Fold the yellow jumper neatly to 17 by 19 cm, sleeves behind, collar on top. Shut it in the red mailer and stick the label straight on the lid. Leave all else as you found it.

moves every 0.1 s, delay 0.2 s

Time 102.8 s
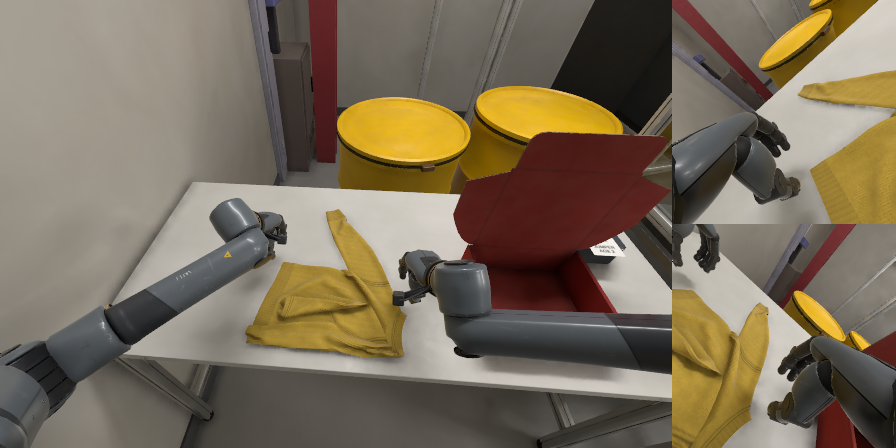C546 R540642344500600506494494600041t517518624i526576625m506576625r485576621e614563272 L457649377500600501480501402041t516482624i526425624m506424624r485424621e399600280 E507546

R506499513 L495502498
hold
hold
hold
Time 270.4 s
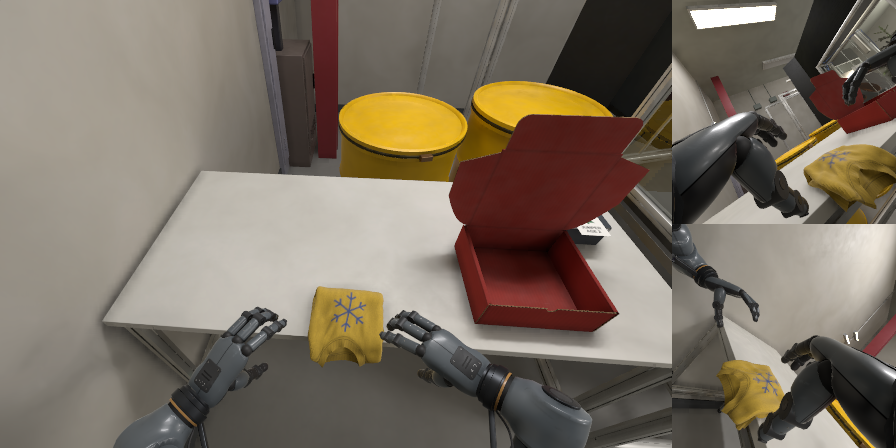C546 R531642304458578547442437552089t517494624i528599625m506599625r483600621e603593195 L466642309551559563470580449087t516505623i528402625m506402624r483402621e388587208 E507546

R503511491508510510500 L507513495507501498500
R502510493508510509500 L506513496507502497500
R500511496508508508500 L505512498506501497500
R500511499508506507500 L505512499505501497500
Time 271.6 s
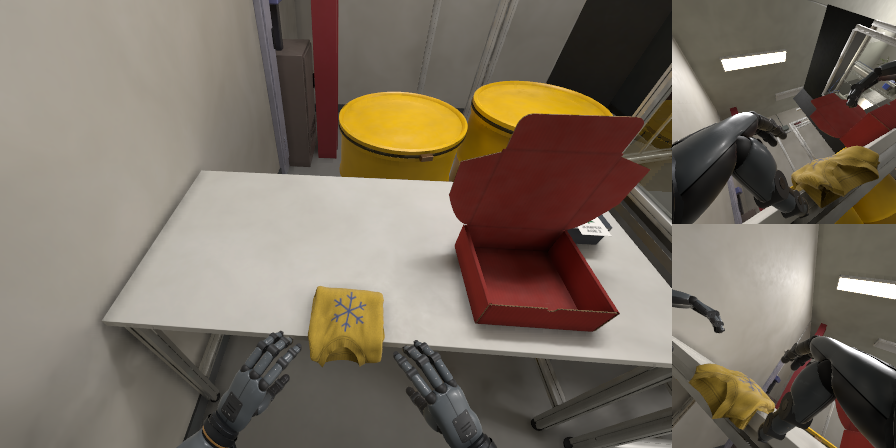C546 R532655300455540580479408534089t517494624i528599625m506599625r483600621e568610185 L473657306559533574480594473088t516505623i528401625m506401624r483402621e395604221 E507546

R497515502506501504500 L503512503504500497500
R496515502506501504500 L503512503504500498500
R496514503506501503500 L502512504504500498500
R496514504505502503500 L502512504504500497500
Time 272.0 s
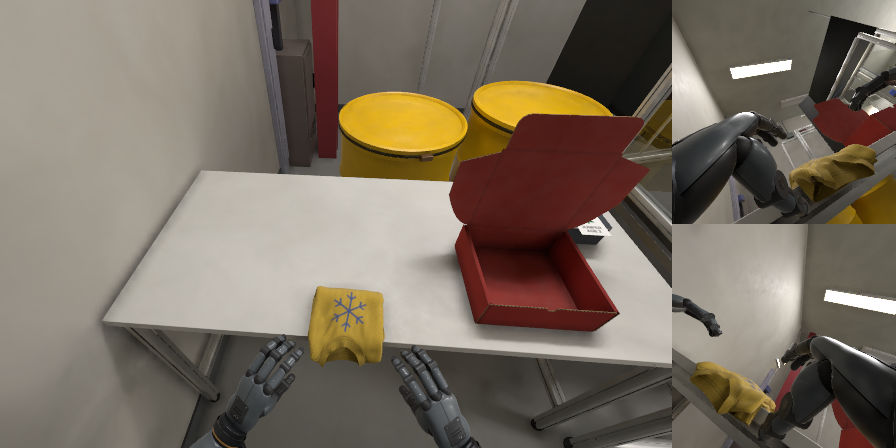C546 R531661300454529584485404525089t517494624i528599625m506599625r483600621e565615192 L474662307560526575485597479088t516505623i528401625m506401624r483402621e399609225 E507546

R496514504505501503500 L502511504504500497500
R496513503505501503500 L502509504504500498500
R498508502
L500502500
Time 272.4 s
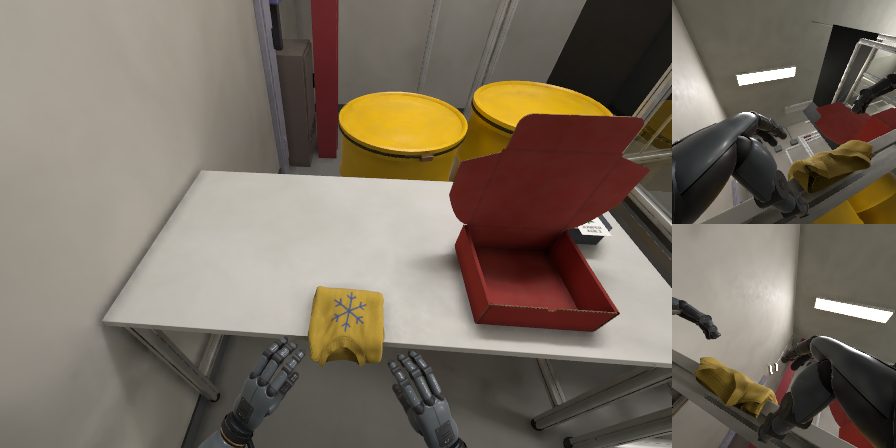C546 R529667302454519587490402517089t517494624i528599625m506599625r483600621e562620200 L475666309561518577489598485088t516505623i528401625m506401624r483402621e405614230 E507546

hold
hold
R500500501 L501500501
R498500503 L502500502500500499500
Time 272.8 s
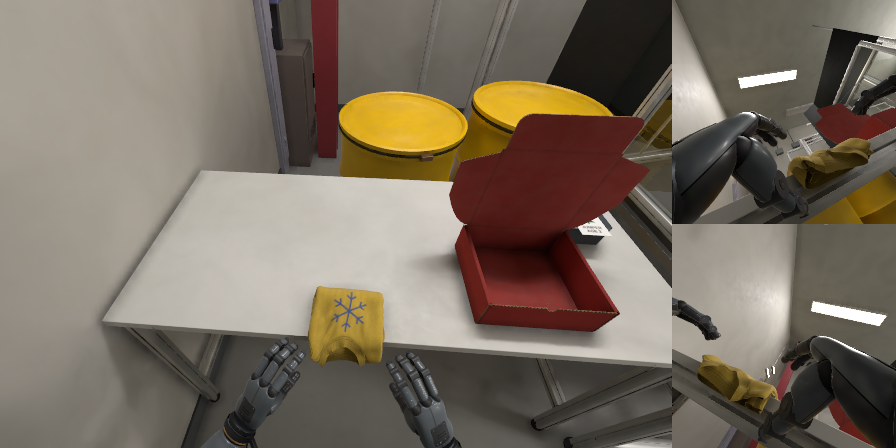C546 R528668302455518587491402515089t517494624i528599625m506599625r483600621e562620201 L476667309561517577489598487088t516505623i528401625m506401624r483402621e405615231 E507546

R497500504501500501500 L503501503501500499500
R497500504502500501500 L503501504501500499500
R497500505502500501500 L503500504501500499500
R496500505 L503501503501500499500
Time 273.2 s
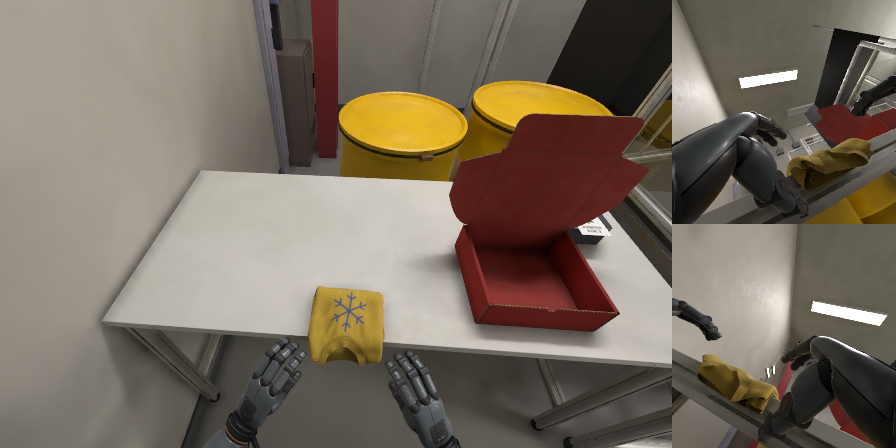C546 R528668304455517588492401514089t517494624i528599625m506599625r483600621e561621203 L477667310562516577490599487088t516505623i528401625m506401624r483402621e407616232 E507546

R496500505501500501500 L504501503502500499500
R497500505502500501500e502502508 L504501504
R497500505e504502508 L503501504501500499500
R497501505501500501500e503502508 L503500503501500499500
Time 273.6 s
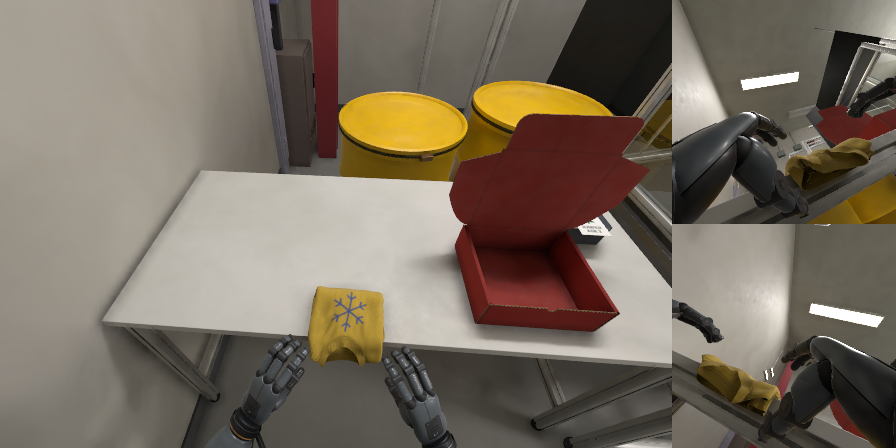C546 R526668306454514588493401512089t517494624i528599625m506599625r483600621e561622206 L478667312562513577491599490088t516505623i528401625m506401624r483402621e409617234 E507546

R497500505501500501500 L504500503501500499500
R497500504502500501500 L504501504501501499500
R497500505 L503501504501501499500
R497501505501500501500e503502508 L503501504502500499500
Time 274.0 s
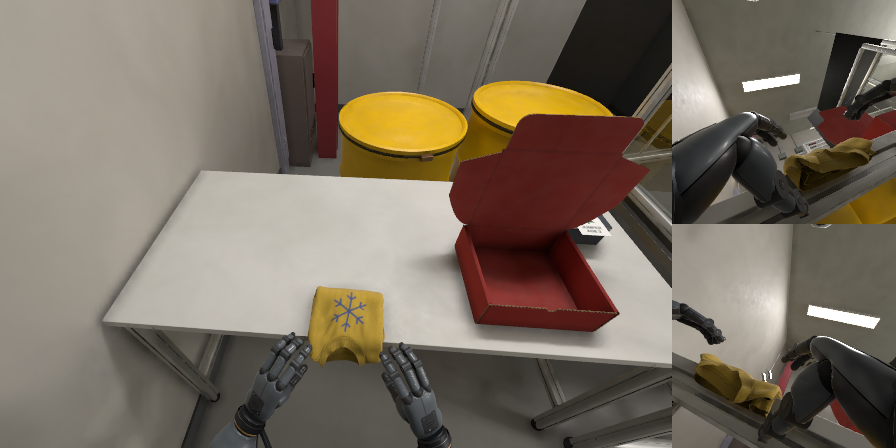C546 R525668308454511588495401510089t517494624i528599625m506599625r483600621e561623209 L479668313562511578493599491088t516505623i528401625m506401624r483402621e411618236 E507546

R497500505502500501500e504502509 L504500504
R498500505e502502509 L504500504501500499500
R497500505501500501500e500502508 L503501504501500498500
R497500505501500501500 L503501504502500498500
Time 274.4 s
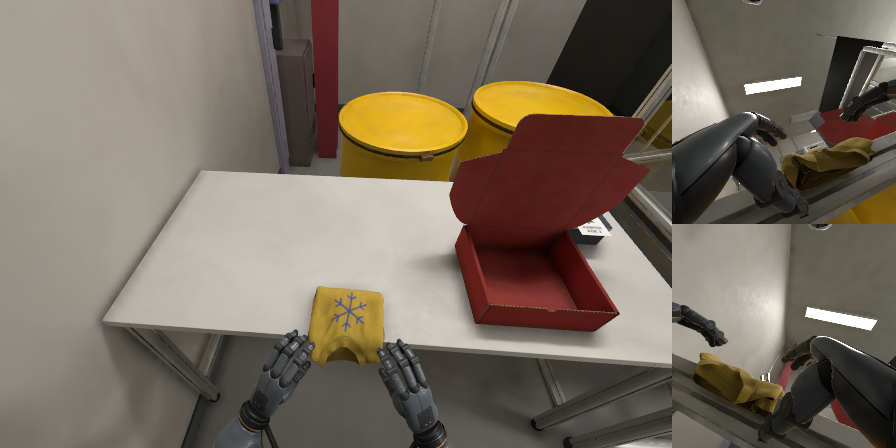C546 R524668310454508589496400507089t517494624i528599625m506599625r483600621e562624213 L481668315563509577494600493088t516505623i528401625m506401624r483402621e413620238 E507546

R497501505502500501500 L503500504
R497501505 L504500504501500499500
R497500505501500501500 L503500504501500499500
R497500505501500501500 L503500504502500499500
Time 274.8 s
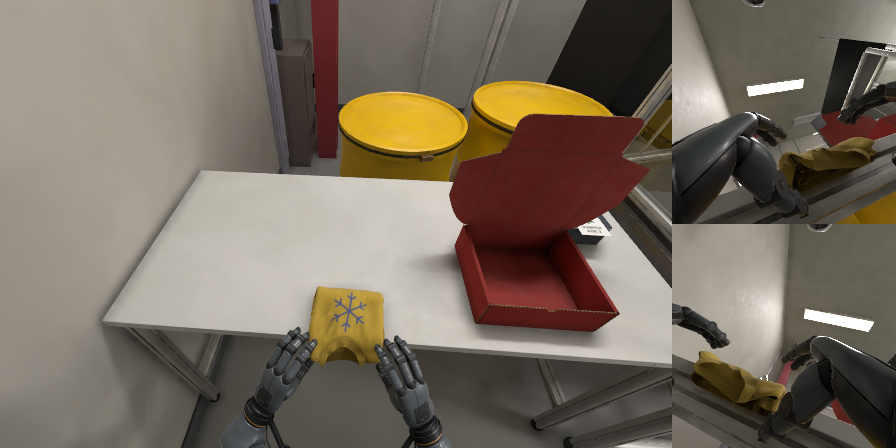C546 R522668312454506589497400505089t517494624i528599625m506599625r483600621e561625216 L482668316563506578497600495088t516505623i528401625m506401624r483402621e416621240 E507546

R497500505502500501500 L503500504
R498500505 L504500504501500499500
R498500505501500500500 L504500505501500499500
R498500505501500500500 L504500505501500499500
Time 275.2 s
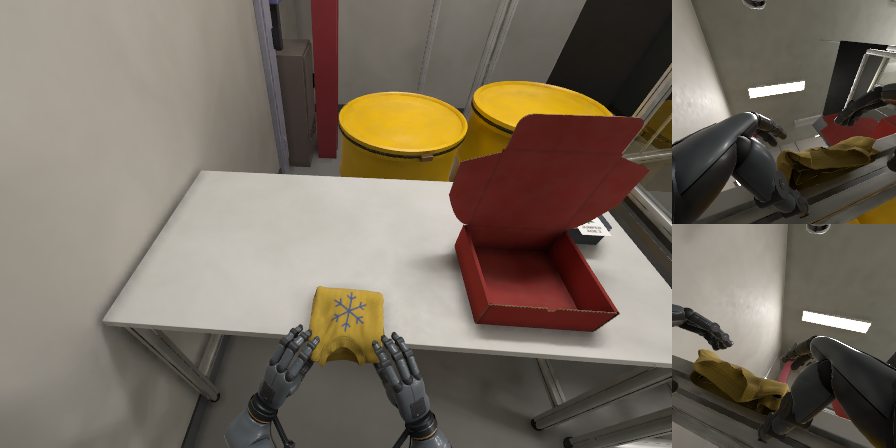C546 R521668314454503589499400503089t517494624i528599625m506599625r483600621e559625220 L484668318563503578498600498088t516505623i528401625m506401624r483402621e418622242 E507546

R497499505501500501500 L503500504501500499500
R497499505501500501500 L503500504
R497500505501500501500 L503500505501500499500
R498500506 L503499505
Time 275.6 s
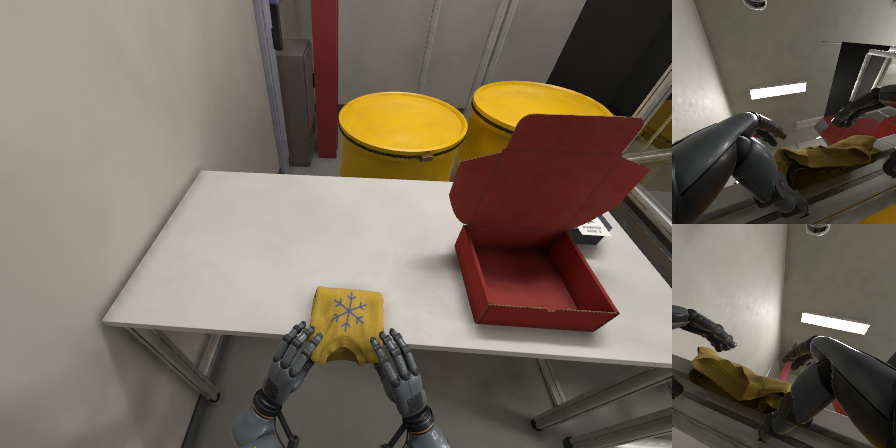C546 R520668316454501589500400501089t517494624i528599625m506599625r483600621e558626222 L485668320563501578500600499088t516505623i528401625m506401624r483402621e420623244 E507546

R498499506502500500500 L504499504501500499500
R498499505502500501500 L504499505502500499500
R498499504502500501500t499501500i500499500r500499500 L503499505502500499500i500501500m500501500
R498499503m500499500 L502499503
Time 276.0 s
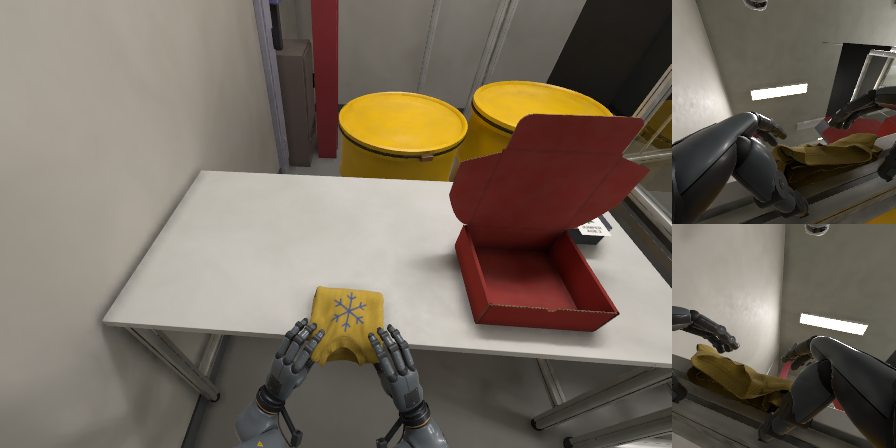C546 R519667319454499589500400499089t517494624i528599625m506599625r483600621e557626226 L487667322563499578501600501088t516505623i528401625m506401624r483402621e423624247 E507546

R499498501t500502500i500498500m500498500r500498500 L501498501t501499500i500502500r500501500
R500497500t500504501i500497501m500499500 L500497499i500501500m500501500
R501497499t500502500i500498500m500498500r500498500 L500497499t500498500i500501500
R500497499t500502500i500498500m500499500 L500497499500500499500i500501500m500502500r500501500
